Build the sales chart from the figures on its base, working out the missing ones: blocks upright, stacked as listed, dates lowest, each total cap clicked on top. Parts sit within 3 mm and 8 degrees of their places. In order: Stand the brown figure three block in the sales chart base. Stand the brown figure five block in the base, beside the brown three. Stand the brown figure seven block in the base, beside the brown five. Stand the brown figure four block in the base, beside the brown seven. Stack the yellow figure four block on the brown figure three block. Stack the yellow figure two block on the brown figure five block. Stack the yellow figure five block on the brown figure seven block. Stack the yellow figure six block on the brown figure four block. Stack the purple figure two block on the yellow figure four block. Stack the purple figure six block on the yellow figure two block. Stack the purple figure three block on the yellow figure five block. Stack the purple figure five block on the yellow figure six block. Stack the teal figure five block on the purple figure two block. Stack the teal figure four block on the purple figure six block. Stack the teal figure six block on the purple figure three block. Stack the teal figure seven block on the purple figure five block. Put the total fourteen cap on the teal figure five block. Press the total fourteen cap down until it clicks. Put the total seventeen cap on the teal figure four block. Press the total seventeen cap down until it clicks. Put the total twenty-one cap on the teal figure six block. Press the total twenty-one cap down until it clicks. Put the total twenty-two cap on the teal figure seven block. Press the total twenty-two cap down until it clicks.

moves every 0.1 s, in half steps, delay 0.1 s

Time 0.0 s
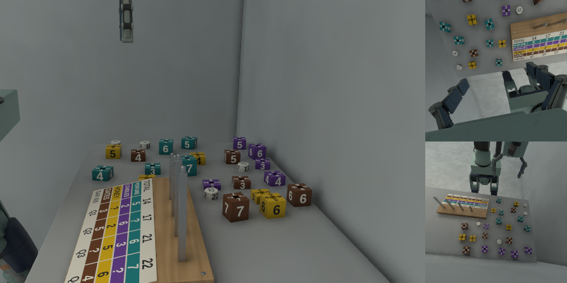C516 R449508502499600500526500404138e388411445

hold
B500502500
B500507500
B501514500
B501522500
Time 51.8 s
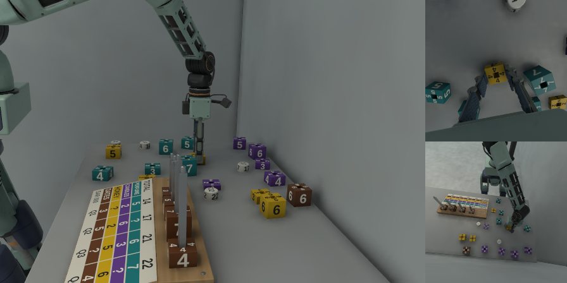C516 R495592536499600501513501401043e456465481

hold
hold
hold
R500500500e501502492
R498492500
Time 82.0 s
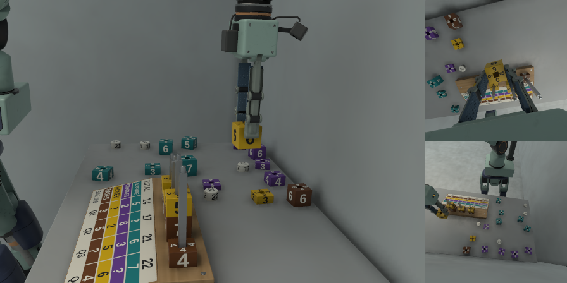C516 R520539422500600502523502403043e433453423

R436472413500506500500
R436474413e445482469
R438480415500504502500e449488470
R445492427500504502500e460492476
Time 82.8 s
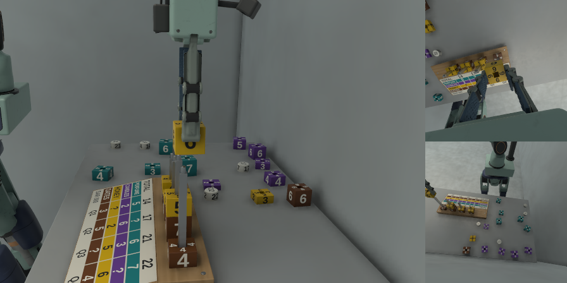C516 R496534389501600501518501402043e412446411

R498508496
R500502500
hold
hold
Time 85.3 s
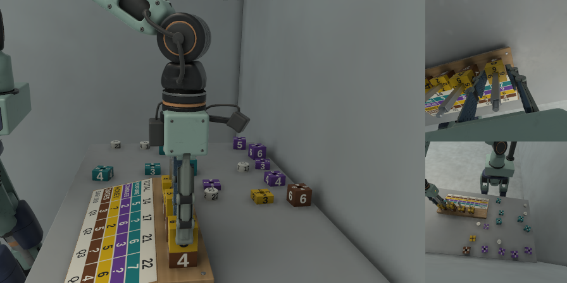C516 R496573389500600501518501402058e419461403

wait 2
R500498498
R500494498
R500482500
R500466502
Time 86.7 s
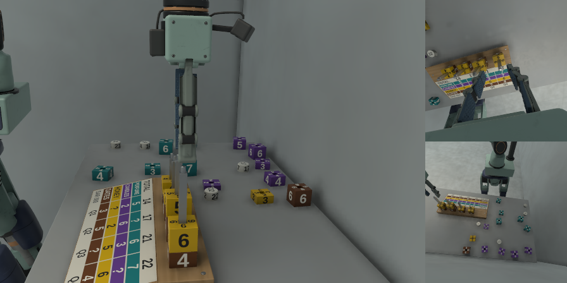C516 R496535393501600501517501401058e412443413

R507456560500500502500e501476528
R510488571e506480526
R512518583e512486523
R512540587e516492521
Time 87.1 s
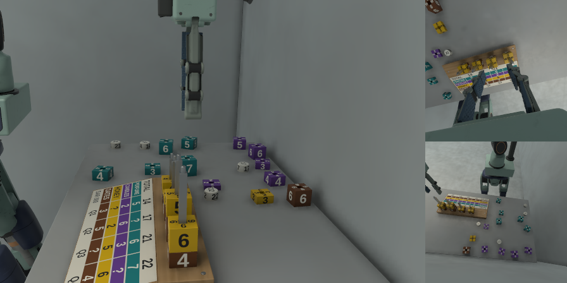C516 R497528405501600501517501401058e412439417

R510554591500502500500e522498518
R510558591
R510558591
R512558591
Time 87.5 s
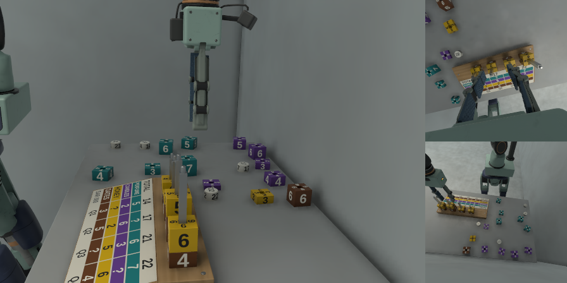C516 R500538425500600501516501401058e417438422

R512558593502502500500
R512558591e540518522
R510558591e544522524
R510558591e547522528
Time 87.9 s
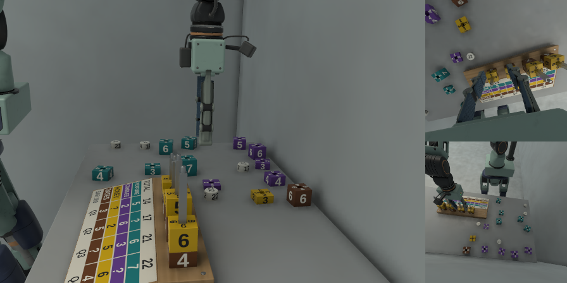C516 R502552447500600501515501401058e428442429

R512558591e549524534
R512556591e550528538
R512556591500502500500e548530542
R510554587e548530544
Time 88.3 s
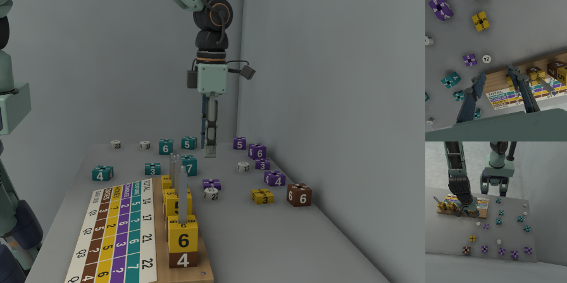C516 R504565467499600501515501401058e439448437

R509550581e542530540
R508544570
R507534554
R506524540
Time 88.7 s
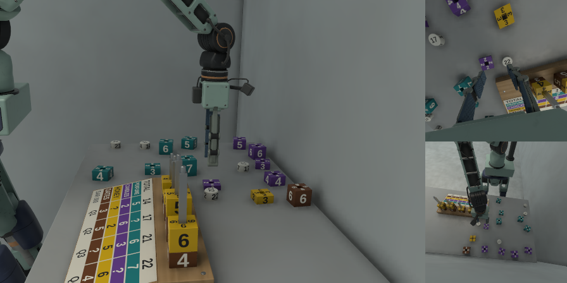C516 R506575483499600501514501401058e447454446

R502514526
R501508512
R502502504
hold
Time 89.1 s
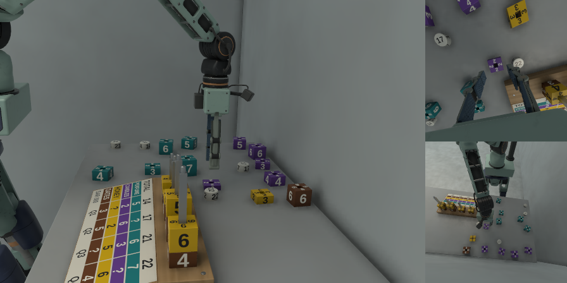C516 R507578488499600501514501401058e449456448

R500500500
hold
hold
R500504500500502500500
R500512500
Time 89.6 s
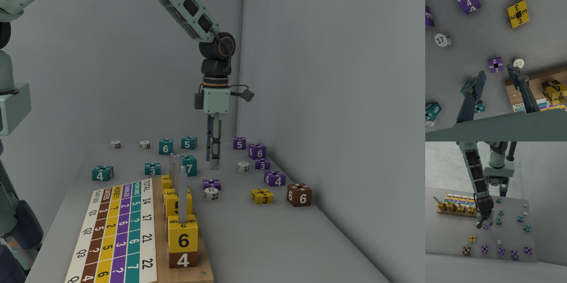C516 R507578488499600501513501401058e449456448

R500532500
R500550500
R498558500500502498500
R498554500500502498474
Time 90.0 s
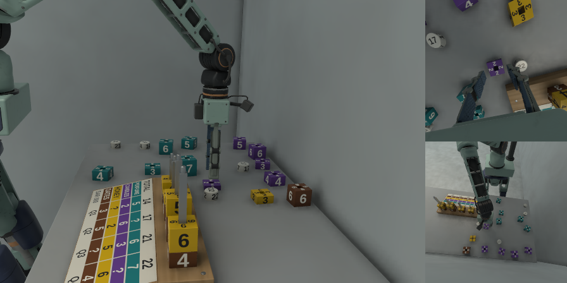C516 R507588488500600501512501401058e452461449

R498534502
R502516500
R500506500
Re501506492
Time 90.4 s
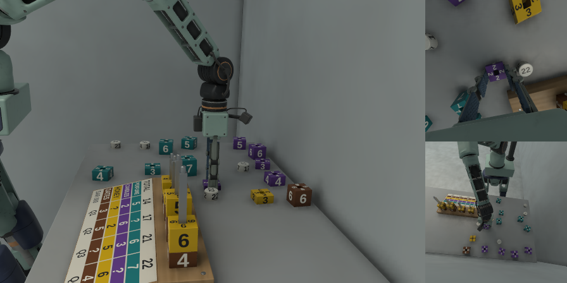C516 R507592488500600501512501401043e453463450

hold
hold
hold
hold
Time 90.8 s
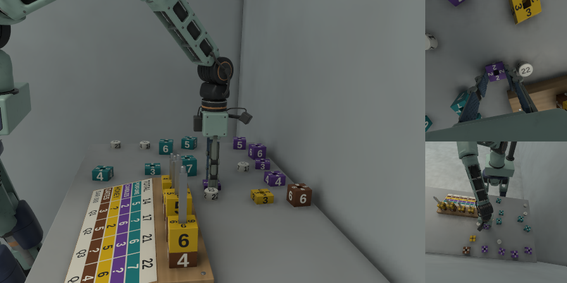C516 R507592488500600501512501401043e453464449

R500500500
R500494500
R498474498
R498450496
R497426494
R495408490
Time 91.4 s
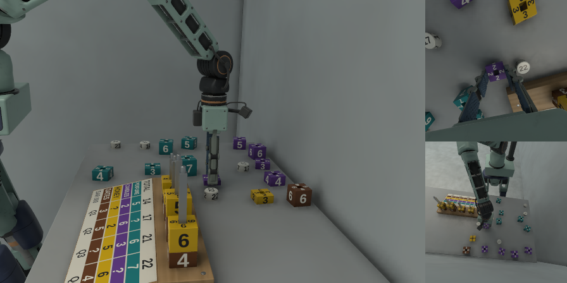C516 R506585488500600501512501401043e450457448

R488398481
R483396471500498502500e449444474
R476402458e443446467
R471414442e437448466
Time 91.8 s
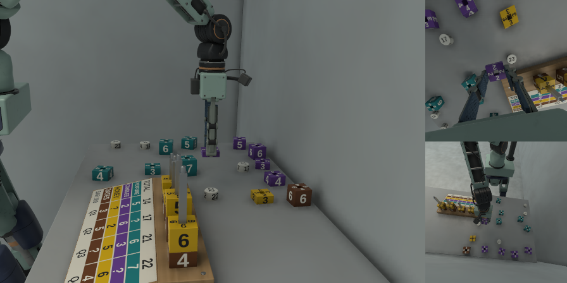C516 R504566484500600501513501401043e442447445

R461434429500498502500e434452464
R454454416e434460462
R452474408500498502500
R450490408500496502500
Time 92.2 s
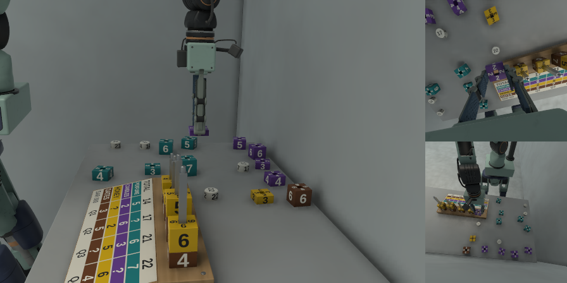C516 R495550466500600501514501401043e423434435

R456504418
R464512433
R476520454498498500500
R485522471
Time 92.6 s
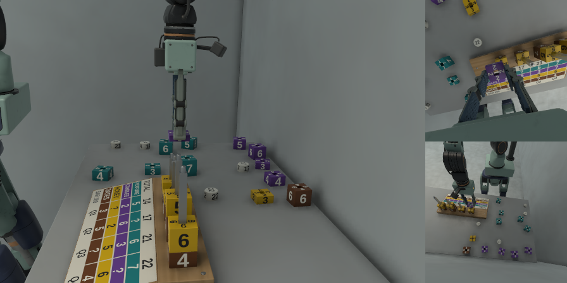C516 R487550451500600502516502401043e416432431

R493518489
R498510496
hold
hold
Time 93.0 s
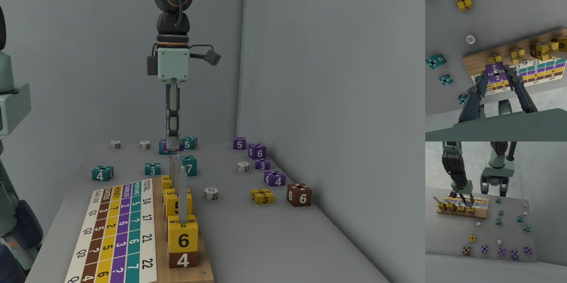C516 R485554448500600501517501401043e416433429

hold
R500504500
R500510500
R500524500e511514489
R500534500
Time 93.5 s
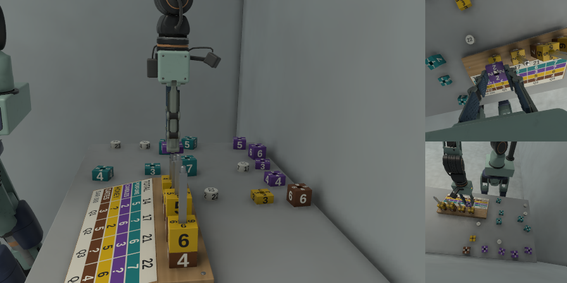C516 R485557448500600501517501401043e417434428

R500548500
R500554502
R500552500
R500544500
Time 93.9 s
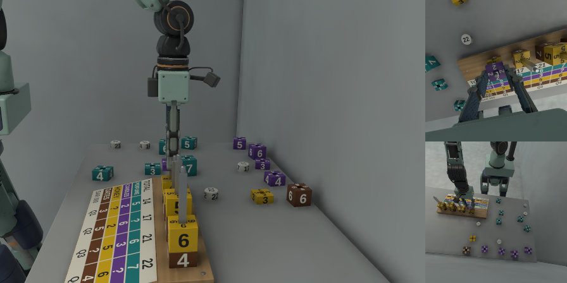C516 R485568448500600501517501401043e423439427

R500526500
R500512500
hold
hold
